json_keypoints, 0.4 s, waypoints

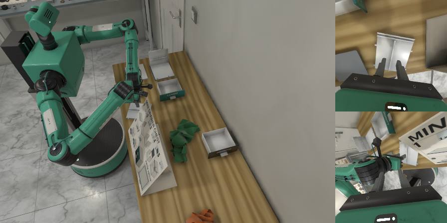R 503 -226 270, 0 67 -75, 0 -75 -67, 40. L 507 -140 83, 0 1 -100, -15 -99 -1, 30. Base. Camera 718 -1082 1148, -2 63 -78, 100 -2 -4
{"right": {"points": [502.6, -306.2, 359.3, 503.0, -203.8, 289.8, 503.2, -248.5, 249.9]}, "left": {"points": [507.1, -140.9, 203.0, 503.6, -165.0, 82.8, 511.0, -115.4, 83.1]}, "base": [0.0, 0.0, 0.000]}

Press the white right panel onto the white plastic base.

{"right": {"points": [502.9, -306.1, 359.2, 503.2, -203.8, 289.7, 503.5, -248.4, 249.8]}, "left": {"points": [505.2, -142.9, 145.5, 501.5, -167.9, 25.5, 509.0, -118.3, 25.4]}}
